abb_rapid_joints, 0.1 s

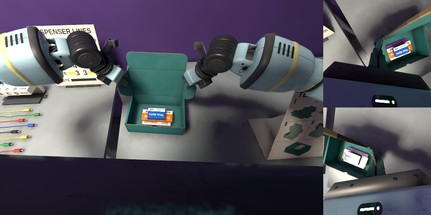R joints 99 34 -85 104 66 -72 40, 537 -95 186, 35 21 -91, 53 -85 0, 2. L joints 105 46 -93 107 74 -63 29, 539 170 188, 34 -24 -91, -57 -82 0, 2. Torso joints 465. Base. Head 2 56. Camera 146 2 591, 56 2 -83, 4 -100 0
T_ROB_R: MoveAbsJ [99.0,34.5,-85.4,104.4,66.5,-72.4,39.9], vmax, fine, tool0;
T_ROB_R: g_MoveTo 2.1;
T_ROB_L: MoveAbsJ [105.1,46.3,-93.1,106.7,74.2,-63.4,29.1], vmax, fine, tool0;
T_ROB_L: g_MoveTo 2.2;
Set_torso [464.8];
Set_base [0.0,0.0,0.0];
Set_head [2.1,55.7];

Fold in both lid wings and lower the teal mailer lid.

T_ROB_R: MoveAbsJ [99.4,32.6,-86.5,105.6,62.8,-75.7,52.6], vmax, fine, tool0;
T_ROB_R: g_MoveTo 0.0;
T_ROB_L: MoveAbsJ [105.1,44.9,-93.3,108.6,69.5,-66.7,43.2], vmax, fine, tool0;
T_ROB_L: g_MoveTo 0.0;
